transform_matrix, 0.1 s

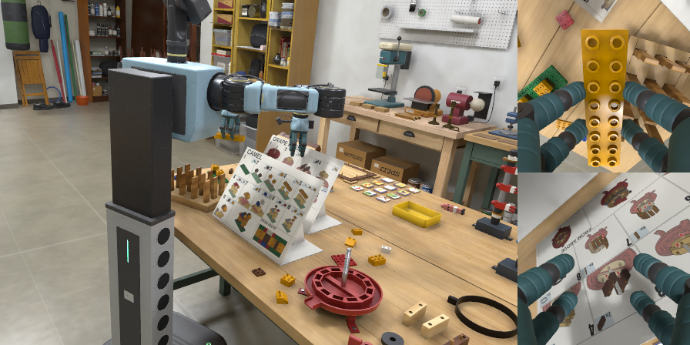R 433 -282 1049, 0 0 -100, 84 55 0, 47, tips 19 -31 131, 19 32 131, -19 32 131, -19 -32 131. L 429 36 1051, 0 1 -100, -96 -29 0, 25, tips 19 21 130, 19 -20 131, -19 -20 131, -19 21 131. Base. Camera -1011 -983 1501, 81 49 -33, 53 -84 7
right matrix: -0.546 0.838 0.004 0.433 0.838 0.546 0.002 -0.282 0.000 0.005 -1.000 1.049; gripper: 0.047; thumb: 0.019 -0.031 0.131; index: 0.019 0.032 0.131; middle: -0.019 0.032 0.131; ring: -0.019 -0.032 0.131
left matrix: 0.293 -0.956 0.002 0.429 -0.956 -0.293 0.005 0.036 -0.005 -0.004 -1.000 1.051; gripper: 0.025; thumb: 0.019 0.021 0.130; index: 0.019 -0.020 0.131; middle: -0.019 -0.020 0.131; ring: -0.019 0.021 0.131
base: 0.000 0.000 0.000

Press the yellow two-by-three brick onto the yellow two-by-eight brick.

right matrix: -0.546 0.838 0.004 0.433 0.838 0.546 -0.002 -0.277 -0.004 0.002 -1.000 1.051
left matrix: 0.294 -0.956 0.002 0.430 -0.956 -0.294 0.001 0.042 -0.001 -0.002 -1.000 1.051; gripper: 0.011; thumb: 0.019 0.003 0.124; index: 0.019 0.011 0.115; middle: -0.019 0.012 0.114; ring: -0.019 -0.009 0.117
base: 0.002 -0.008 -0.030
